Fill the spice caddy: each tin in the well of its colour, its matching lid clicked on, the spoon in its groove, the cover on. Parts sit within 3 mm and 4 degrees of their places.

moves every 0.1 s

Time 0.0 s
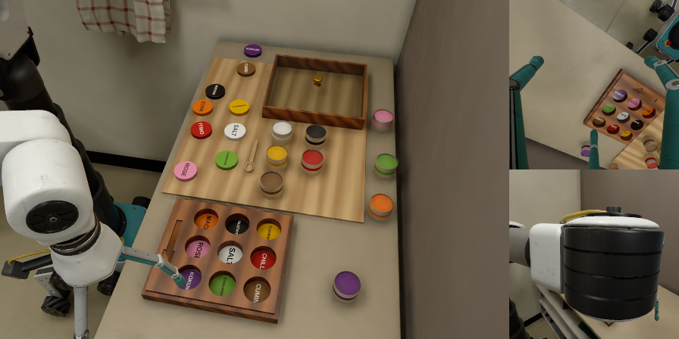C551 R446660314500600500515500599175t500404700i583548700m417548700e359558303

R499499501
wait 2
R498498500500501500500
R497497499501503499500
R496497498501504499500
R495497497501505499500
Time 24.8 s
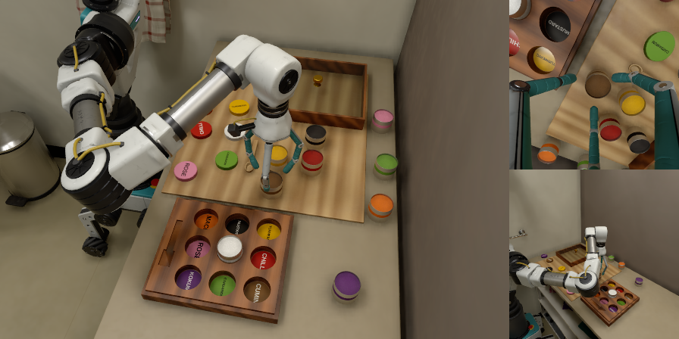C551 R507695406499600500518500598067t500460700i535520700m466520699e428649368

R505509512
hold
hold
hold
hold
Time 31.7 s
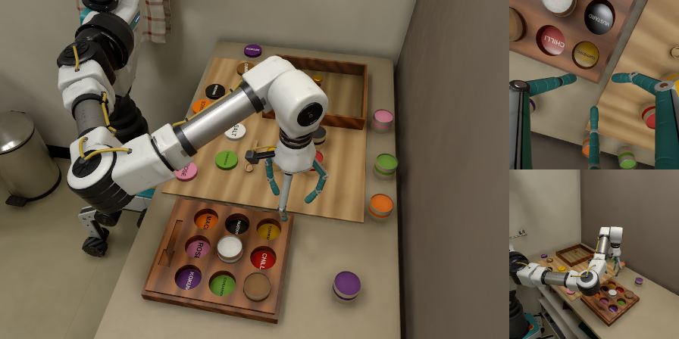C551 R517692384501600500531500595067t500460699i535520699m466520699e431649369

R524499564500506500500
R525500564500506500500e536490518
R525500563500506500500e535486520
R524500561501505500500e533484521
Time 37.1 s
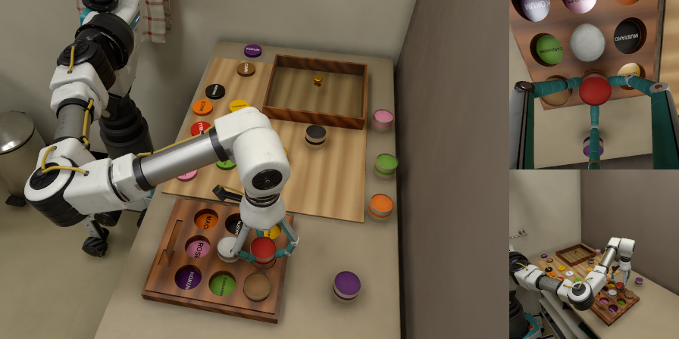C551 R503700358502600502576497565046t500471698i527516699m476515699e412652364

R499512501
R499508501
R499505502t500522494i468479488m530482488
Rt500508498i489493497m511494497
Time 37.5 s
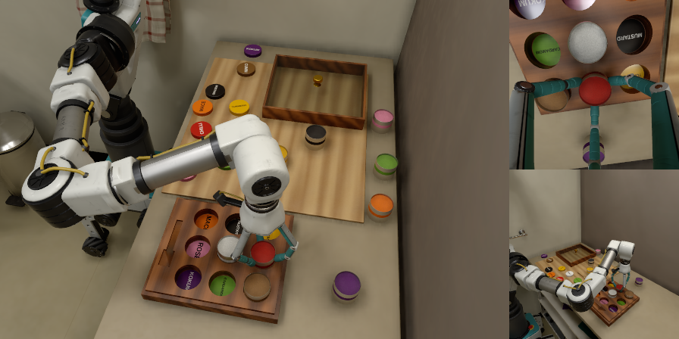C551 R502703358502600502576497565047t500471698i527516699m476515699e411653363

Rt500499500i501500500m499500500
Rt500499500i501501500m499501500
Rt500499500i501501500m499501500
Rt500498500i501501500m499501500
Rt500495500i504502500m495503500
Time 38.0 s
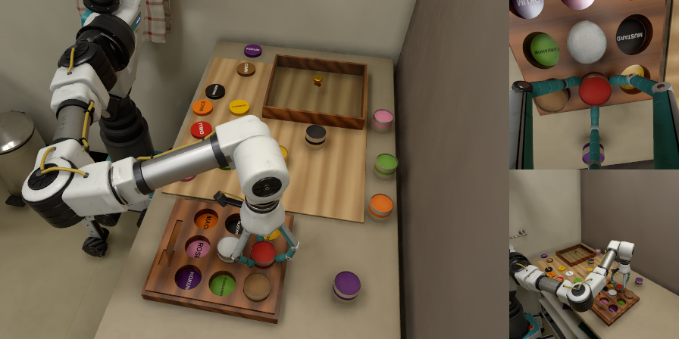C551 R503704358502600502576497565053t500468698i530518699m473517699e411653363

Rt500494501i504502500m494502500
Ri503501500
hold
Rt500499501i500500501m499500501
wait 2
R500483502t500498500i501500500m499501500
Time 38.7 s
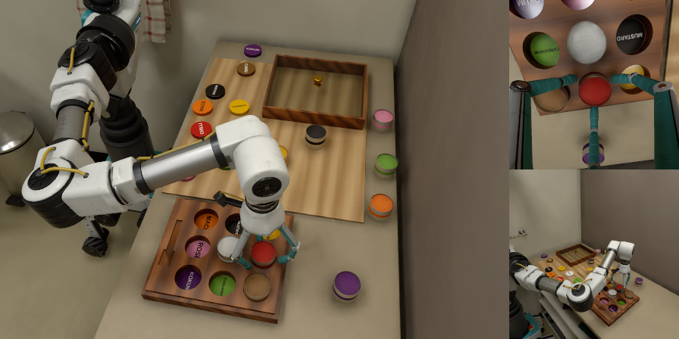C551 R503704358502600502576497565064t500462700i533520700m467519700e411653363

R502470507
R509465524
R516472543m499500500
R522483558499500501500
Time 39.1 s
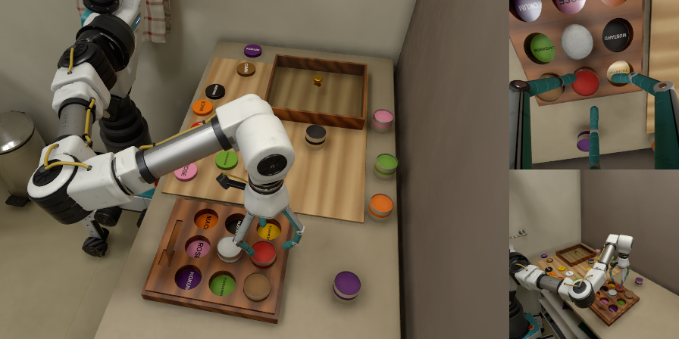C551 R505695365502600502576497565066t500460700i534520700m466520700e416650364

R524489564e532489509
R525494567
R525497567
R525499567
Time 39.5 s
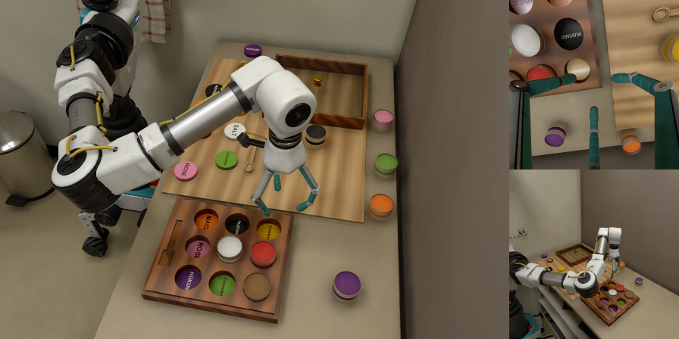C551 R514692387501600501576499565066t500460700i534520700m466520700e427647368

R526500566500500500500
R525498567500500500500e539491518
R525498567
R525499567500500501500
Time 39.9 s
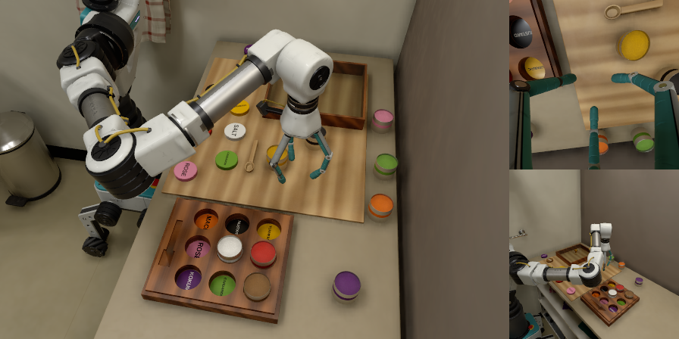C551 R522692406501600501576499565066t500460700i534520700m466520700e441644374

R525499566
R525500566
R524500564500500500500e540493531
R522502559
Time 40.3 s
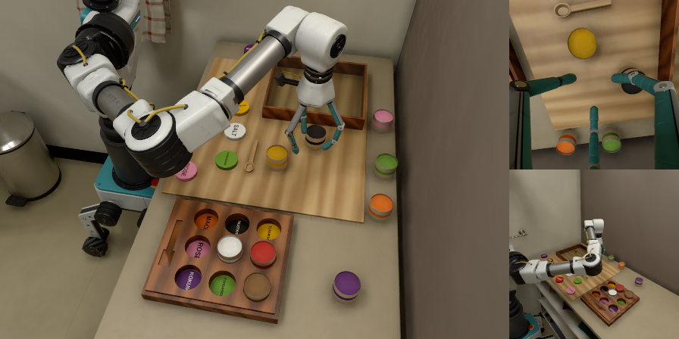C551 R532693432500600500576500565066t500460700i534520700m466520700e456641384

R519504552
R515508540
R510512528
R505510515
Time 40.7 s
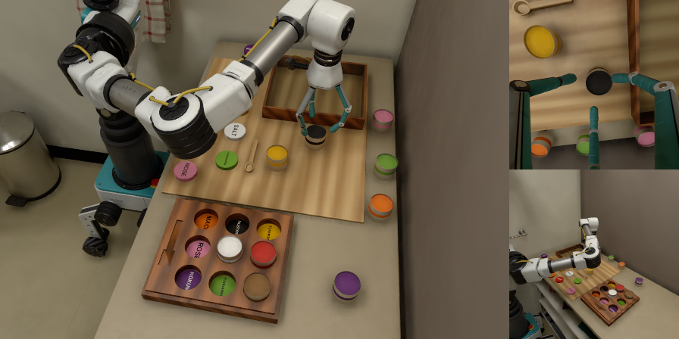C551 R537695447499600500576501565067t500460700i534520700m466520700e465641393

hold
hold
hold
R499498501
R499499501
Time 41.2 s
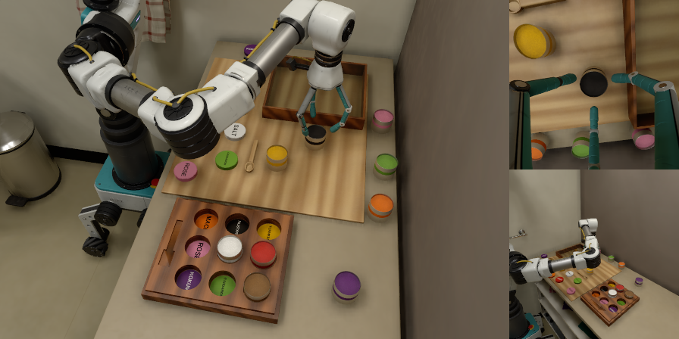C551 R538697448500600500576500565067t500460700i534520700m466520700e466642393

R499505501499500500500
R499511501
R499516501
R499517501t500503500i497499500m503499500
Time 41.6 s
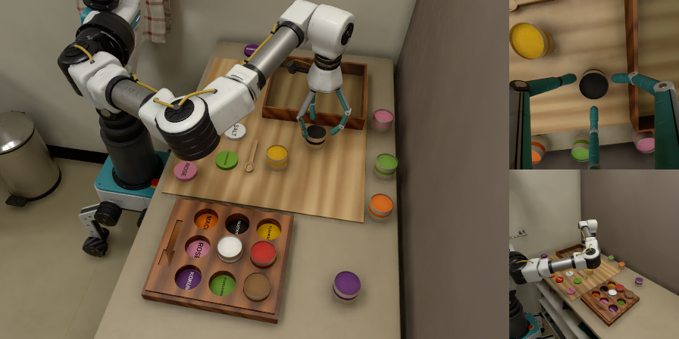C551 R538699448500600500576501565067t500460700i534520700m466520700e466643393

R499514501t500505500i495497500m504497500
R499509501t500505500m504497500
R499504501t500505500i495497500m504497500
Rt500505500i496498500m505498500
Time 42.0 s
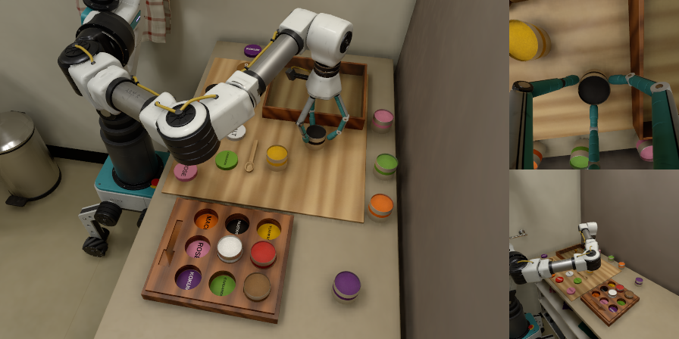C551 R538704448500600499576501565055t500466700i529517700m470517700e466645393

Rt500506499i493496499m507496499
R499498501t500521494i474485491m526485491
R499489501t500535487i456474480m543475481
R497479499t500535487i456474479m543475480
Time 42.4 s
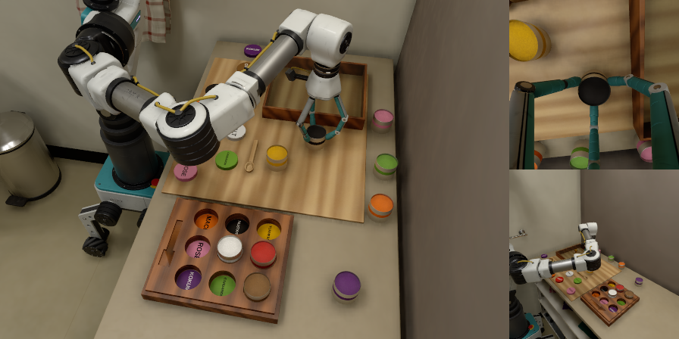C551 R538705448499600500576501565047t500470699i526516699m474515699e466645393

R491469491t500530490i461475482m539477483e491487494
R483465480t500527492i463475484m537478485e483485487
R474468467i464475484m536478485e472489477
R467475457t500526492e464497470
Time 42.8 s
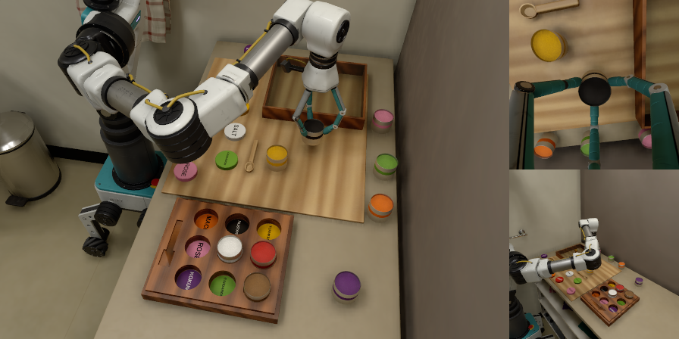C551 R534694442500600500576500565047t500471698i526517699m474516699e461640389

R462484452i465476485m536479485e457502466
R461490449500500500500i464476485e453504466
R460494449
R460496449500500500500
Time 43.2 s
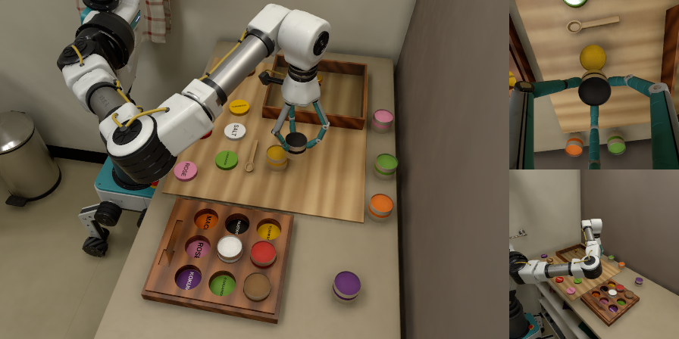C551 R521690424500600500576500565047t500471698i526516699m474516699e445641377

R461497449
R461498448500500500500
R460498449
R460499449
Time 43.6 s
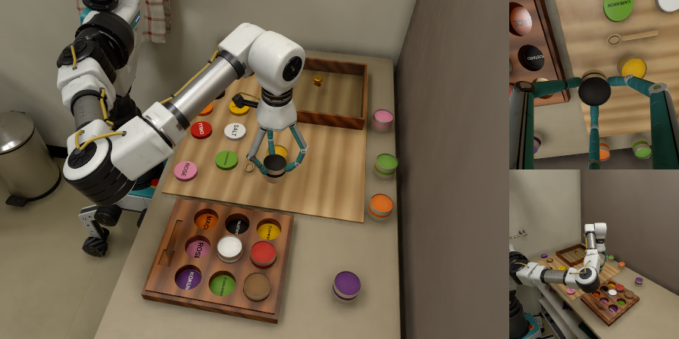C551 R508690406501600500576499565047t500471698i526516699m474516699e428645368

R461500450
R462501451500500500500
R465503456
R470505462
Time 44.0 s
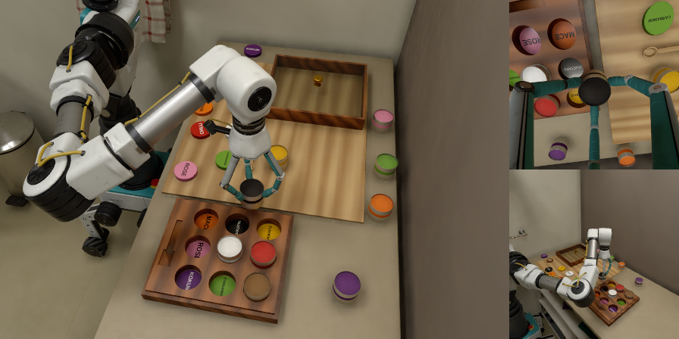C551 R495690389501600501576499565047t500471698i526516699m474516699e411650364

R477510472t500525493m535479486
R484513481
R491510490
hold
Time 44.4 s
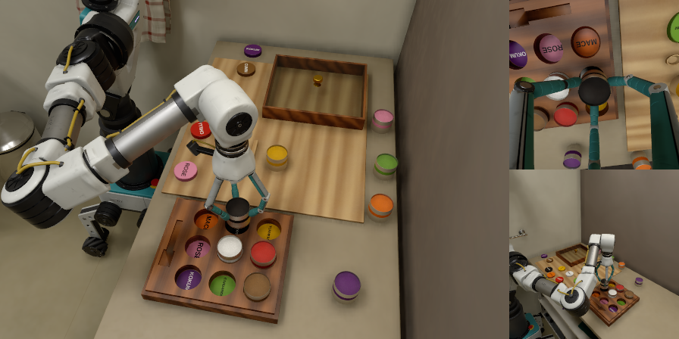C551 R488695380501600501576499565047t500471698i526516699m474515699e403653363

R498500500
hold
hold
R499501501501500500500i465476484m534480486
R499503501
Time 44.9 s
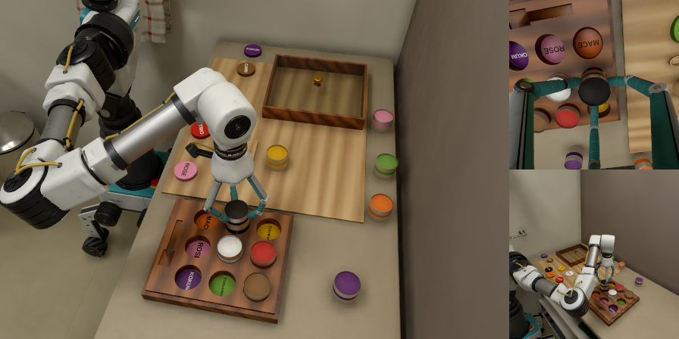C551 R488695380501600501576499565047t500471698i526516699m474515699e402653362

R498506500
R499508501t500526493i464476484m535480486
R499509501i463475483m536479485
R499510501
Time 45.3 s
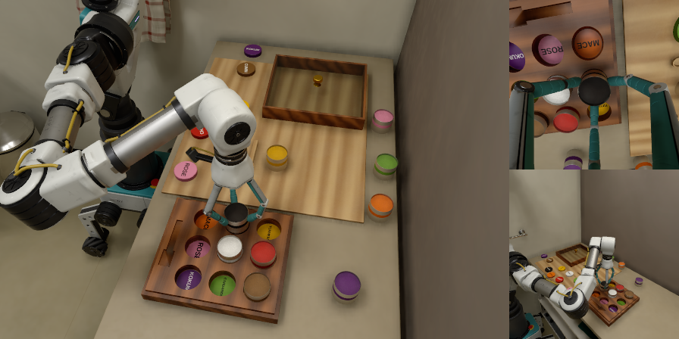C551 R488698380501600502576498565047t500471698i526516699m475515699e401654362

R499511501
R499512501t500527492i464476484m535480486
R499510501
R499506501t500520495i472482490m527485491
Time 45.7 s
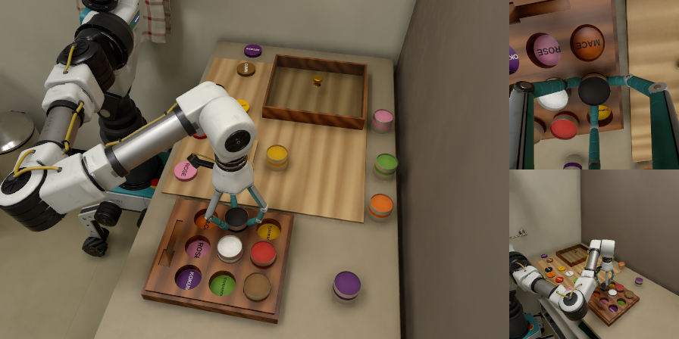C551 R488703380501600502576498565047t500470698i526515699m475515699e400655362

Rt500507499i490494498m509495498
Rt500499500i501500500m499500500
Rt500499500i501500500m499500500
Rt500498500i501501500m499501500
Rt500498500i501501500m499501500
Rt500495500i505503500m495503500
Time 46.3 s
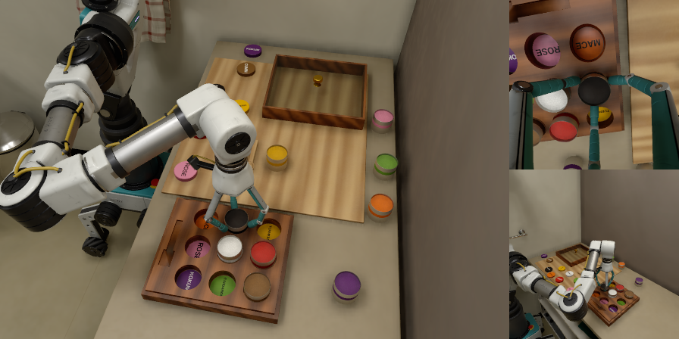C551 R488703380501600502576498565053t500467699i529517700m472517699e400655362

Rt500495500
Rt500496501m496502500
hold
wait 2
R499484502500501500500t500499500i502500500m498501501
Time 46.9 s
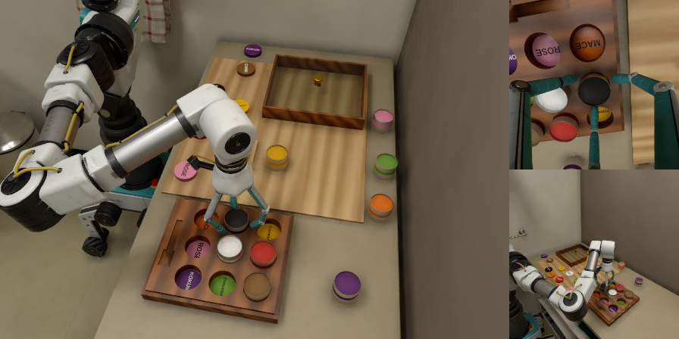C551 R488703380501600502576498565063t500462699i533519699m468519699e400655362

R502472503500502500500e508493500
R518469511501505499500e523488502
R536479519501509499500t500499500e538487504
R551489526501512499500e550486507
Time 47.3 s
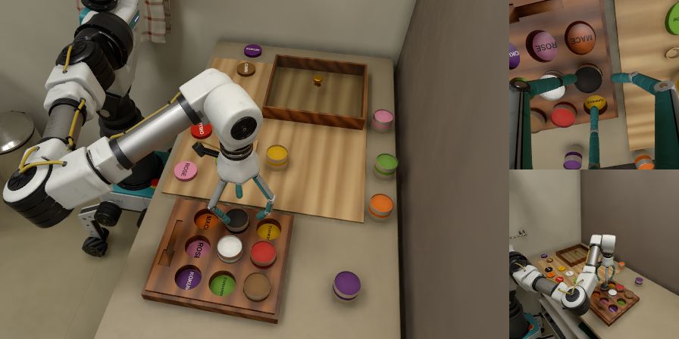C551 R493695382502600503579497561066t500461699i535519699m466520700e406651363

R558495529500514499500e555489510
R560496530500515498500
R559498531500516498500
R559499531500517498500
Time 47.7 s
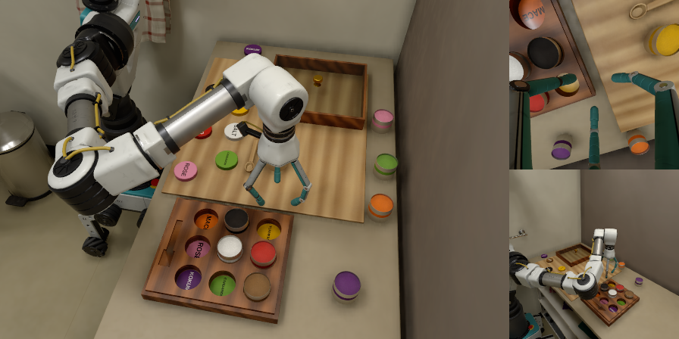C551 R511694391503600503587497548067t500460699i535519699m466520700e426647367

R559499531500518498500
R559499531500518497500
R560499530500518497500e553493529
R559499531500518497500e551492532
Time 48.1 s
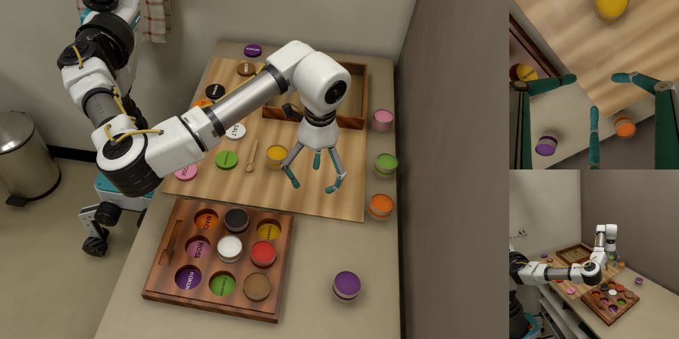C551 R532694401505600502596495529067t500460699i535519699m466520700e445645376

R559498530500519497500
R559499531499518497500
R559499530499517497500
R559500531499516497500
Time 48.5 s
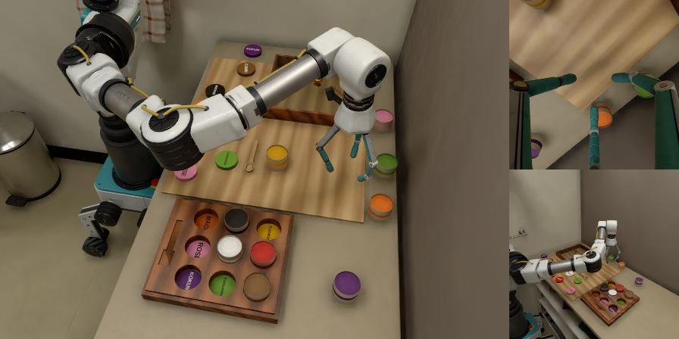C551 R555695412507600500600493505067t500460699i535519699m466520700e463643390

R557500530499515498500
R551502527499513498500e544497557
R545504524499510498500e536498555
R534508518499508498500
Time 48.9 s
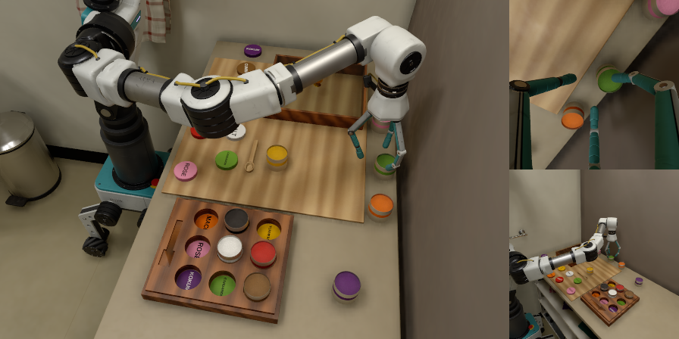C551 R574696422508600499599492489067t500460699i535519699m466520700e478641409

R523510513500506498500
R512509507
R504505503
hold
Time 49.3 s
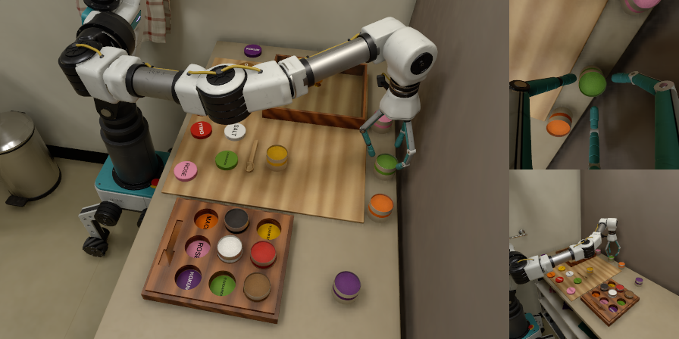C551 R581699425509600498598490483067t500460699i535519699m466520700e482642417

hold
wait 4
R498498501
hold
hold
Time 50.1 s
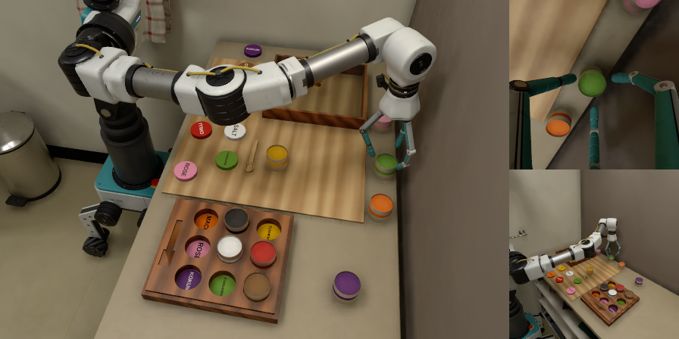C551 R581699425510599498598490484067t500460699i535519699m466520700e482642416

R497505500
R497511499
R497516499
R498516500t500503500i497499500m503498500
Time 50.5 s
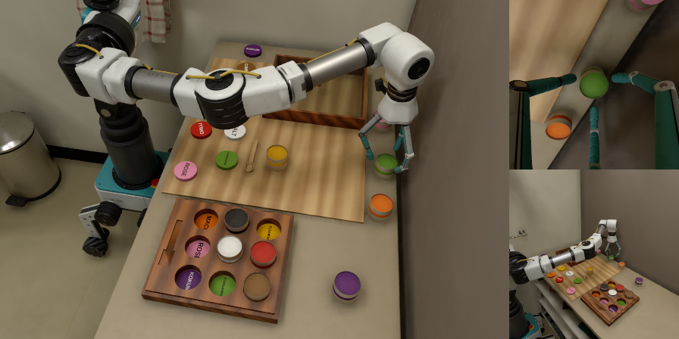C551 R580702424510599498598490483067t500460699i535519699m466520700e482644415

R498513502t500508500i495498500m505497500
R499509502t500505500
R499504501t500505500i496498500m505497500
Rt500504500i496497500m504497500
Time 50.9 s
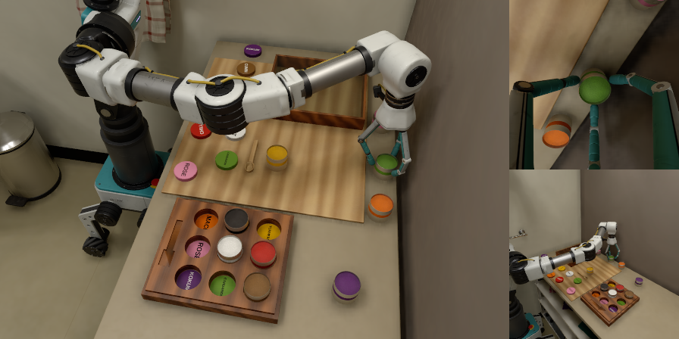C551 R580706424510599498598490484055t500467699i530517699m471517700e482646414

Rt500504499i495497499m506496498
R498497501t500519495i476486493m524486492
R498489501t500534488i458476482m541476481
R496478500t500538486i453473478m546473478
